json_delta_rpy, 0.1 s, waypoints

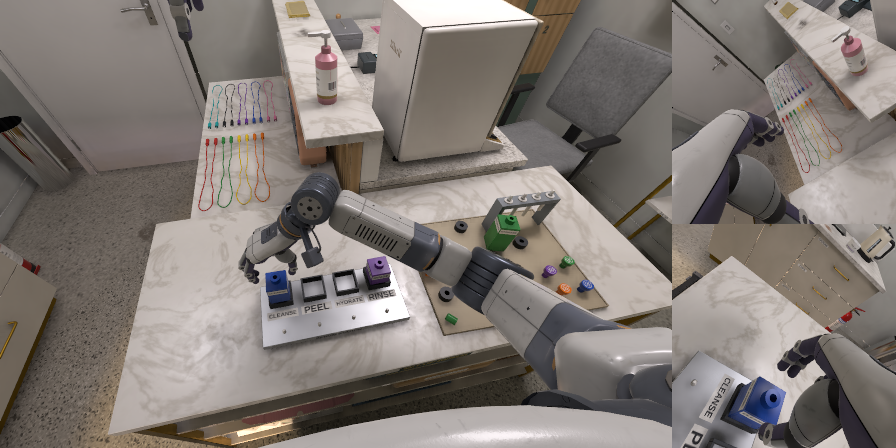R 464 50 133, 0 0 -100, 5 100 0, 61, tips 15 8 124, 24 84 125, 7 85 125, -10 40 60, -22 40 55. L 620 80 560, 0 0 -100, -100 0 0, 96, tips 15 12 123, 21 -106 124, 4 -106 125, -13 -107 122, -28 -104 102. Base. Camera 125 -16 688, 62 -13 -77, -20 -98 0

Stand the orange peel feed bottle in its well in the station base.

{"right": {"position": {"x": -0.2, "y": 0.3, "z": 32.3}, "rotation": {"roll": 0.0, "pitch": 0.1, "yaw": 0.3}, "grip": 0.63, "thumb": {"thumb_x": 0.2, "thumb_y": -0.1, "thumb_z": 0.0}, "index": {"index_x": 0.0, "index_y": 0.8, "index_z": 0.0}, "middle": {"middle_x": 0.0, "middle_y": -0.1, "middle_z": 0.0}, "ring": {"ring_x": 0.0, "ring_y": -0.1, "ring_z": 2.2}, "little": {"little_x": 0.8, "little_y": -1.4, "little_z": 1.1}}, "left": {"position": {"x": -0.4, "y": -0.5, "z": 0.3}}, "base": {"forward": 0.0, "left": -0.6, "turn_left": 0.0}}
